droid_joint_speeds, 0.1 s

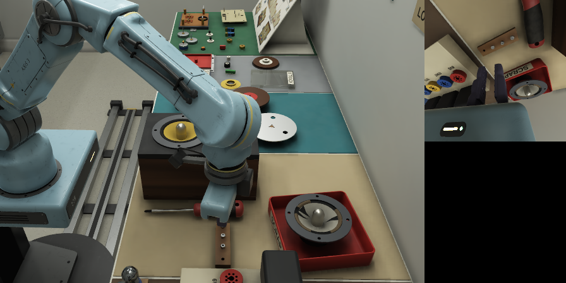R joints 24 37 -8 78 -17 77 -42, 570 -284 101, 0 0 -100, 23 97 0, 15. Torso joints 381. Base. Camera 570 -805 641, -3 80 -60, 100 4 -1

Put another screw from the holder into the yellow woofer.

[-0.01, 0.17, 0.01, 0.25, 0.15, -0.53, 0.16, 0.79, 0.000, 0.000, 0.000, 0.00]
